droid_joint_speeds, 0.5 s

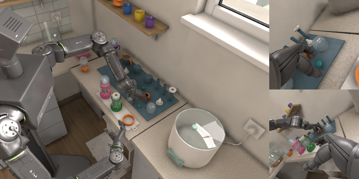R joints 30 26 -54 82 126 -51 -9, 416 53 90, -64 76 -14, 76 65 0, 76, tips 13 -5 104, 18 84 106, 3 84 106, -10 84 102, -23 82 89. L joints 86 49 -119 100 37 -56 98, 555 267 42, 0 0 -100, -94 -35 0, 55, tips 13 -5 105, 20 -73 105, 5 -73 105, -9 -34 55, -18 -33 50. Torso joints 822. Base. Camera 516 -572 1028, 0 70 -72, 100 5 5

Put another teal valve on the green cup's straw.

[0.00, 0.00, 0.00, 0.00, 0.00, 0.00, 0.00, 0.05, 0.000, 0.000, 0.000, 0.000, 0.000, 0.000, 0.000, 0.000, 0.000, 0.000, 0.000, 0.000, 0.000, 0.000, 0.000, -0.05, -0.02, 0.01, -0.03, -0.06, 0.01, 0.04, 0.60, 0.000, -0.019, -0.002, 0.000, 0.019, 0.000, 0.000, 0.019, -0.002, 0.000, 0.000, 0.000, 0.000, 0.000, 0.000, 0.000, 0.000, 0.000, 0.000]
